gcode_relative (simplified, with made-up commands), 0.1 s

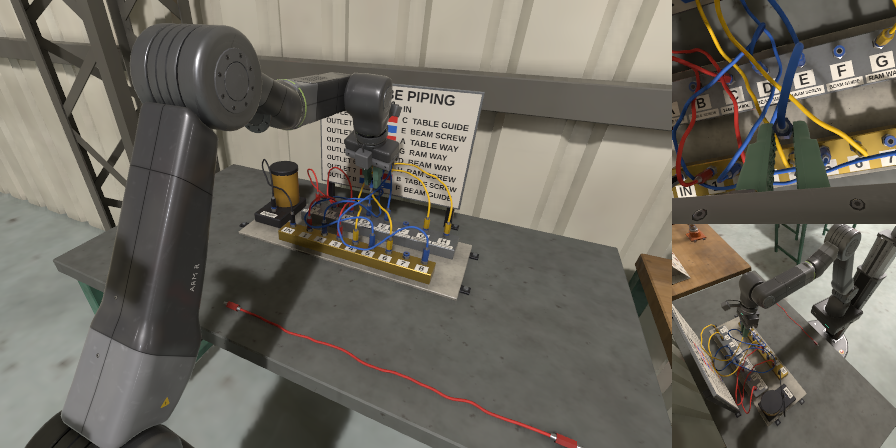R 740 -2 994, 34 8 -94, -7 -99 -11, 13. Base. Camera 27 -307 1356, 74 42 -53, 49 -87 0

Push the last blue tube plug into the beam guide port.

G91 G1 X15.6 Y-13.1 Z-5.8 A-1.4 B-3.2 C1.8 S0.4
